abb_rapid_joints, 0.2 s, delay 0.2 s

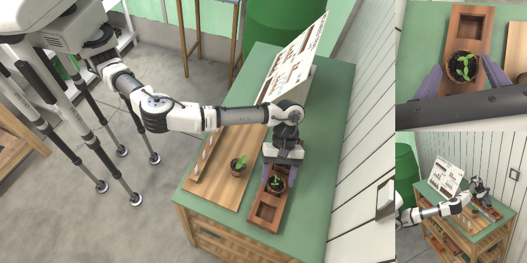R joints 39 96 -98 63 66 -94 -77, 909 -205 79, 11 -55 -83, -98 -20 0, 68. Torso joints 648. Base. Camera 798 -558 802, -21 53 -82, 95 31 -5
MoveAbsJ [38.7,96.3,-97.6,63.5,65.5,-93.8,-77.3], vmax, fine, tool0;
g_MoveTo 68.5;
Set_torso [648.1];
Set_base [0.0,0.0,0.0];

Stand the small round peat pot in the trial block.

MoveAbsJ [43.9,98.7,-88.4,68.8,75.4,-101.7,-73.5], vmax, fine, tool0;
Set_base [-0.1,0.1,0.0];
